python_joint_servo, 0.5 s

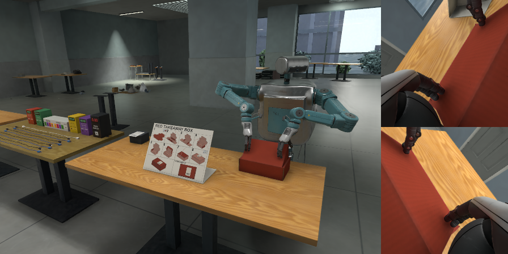R joints 115 28 -115 100 79 -55 56, 536 -94 893, -21 -8 -97, 91 35 -22, 96, tips 15 -12 123, 21 105 124, 4 106 125. L joints 79 36 -68 105 58 -85 44, 529 129 891, -21 7 -98, -93 30 22, 96, tips 15 13 123, 22 -105 124, 4 -106 126. Torso joints 239. Base. Camera 1921 441 1451, -78 -55 -29, -56 82 -3
right.servo_j([2.014, 0.495, -2.011, 1.749, 1.379, -0.963, 0.980])
right.gripper.move(0.096)
right.move_thumb(0.015, -0.012, 0.123)
right.move_index(0.021, 0.105, 0.124)
right.move_middle(0.004, 0.106, 0.125)
left.servo_j([1.376, 0.624, -1.183, 1.827, 1.008, -1.491, 0.776])
left.gripper.move(0.096)
left.move_thumb(0.015, 0.013, 0.123)
left.move_index(0.022, -0.105, 0.124)
left.move_middle(0.004, -0.106, 0.126)
torso.move(0.239)
base.move(0.000, 0.000, 0.000)

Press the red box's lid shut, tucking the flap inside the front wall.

right.servo_j([2.026, 0.435, -2.035, 1.845, 1.187, -1.066, 1.462])
right.move_index(0.021, 0.104, 0.124)
right.move_middle(0.004, 0.107, 0.125)
left.servo_j([1.362, 0.576, -1.225, 1.919, 0.835, -1.603, 1.148])
left.move_index(0.022, -0.103, 0.125)
